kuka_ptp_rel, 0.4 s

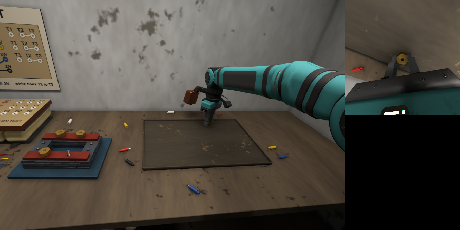R joints -21 22 83 0 74 -33, 820 284 23, 0 -1 -100, -81 59 0, 27. Camera 53 405 465, 87 6 -48, 11 -99 7

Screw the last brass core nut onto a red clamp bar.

PTP_REL {A1 -0.08, A2 -0.47, A3 -2.30, A4 0.00, A5 2.78, A6 0.08}
GRIP(0.1)
